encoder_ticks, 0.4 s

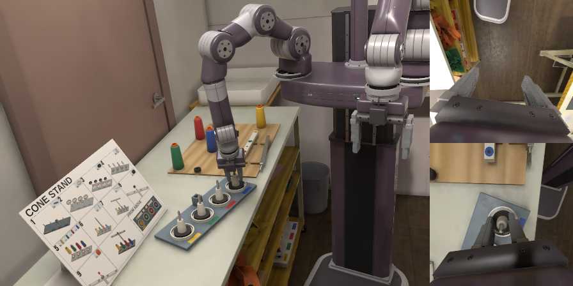R joints 26 52 42 90 -64 17 13, 253 -351 60, -32 -15 -94, -44 90 1, 32. L joints -1 24 12 101 0 43 1, 458 181 347, 0 0 -100, 0 100 0, 94. Torso joints 891. Base. Camera 1331 353 795, -74 -53 -42, -52 84 -13
2347,2643,2531,3077,1318,2246,2191,32,2036,2323,2185,3198,2047,2534,2061,94,891,0,0,2048

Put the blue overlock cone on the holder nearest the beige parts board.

2348,2633,2527,3090,1322,2246,2185,32,2036,2324,2185,3198,2047,2534,2061,94,891,0,0,2048
